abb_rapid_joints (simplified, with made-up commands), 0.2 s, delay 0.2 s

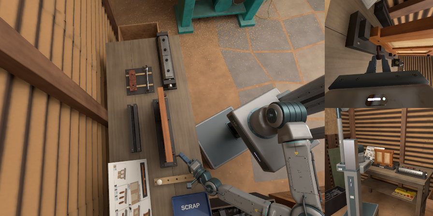R joints -64 84 -51 114 -14 24 45, 500 -54 78, 23 -87 -43, -1 -44 90, 15. Torso joints 608. Base. Camera 602 -89 1072, -14 -26 -96, -88 48 0
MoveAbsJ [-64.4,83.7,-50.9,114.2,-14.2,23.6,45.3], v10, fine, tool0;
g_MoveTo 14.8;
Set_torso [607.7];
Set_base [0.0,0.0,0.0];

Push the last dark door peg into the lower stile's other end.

MoveAbsJ [-64.7,87.7,-51.9,114.5,-9.7,20.5,52.1], v80, fine, tool0;
g_MoveTo 0.3;
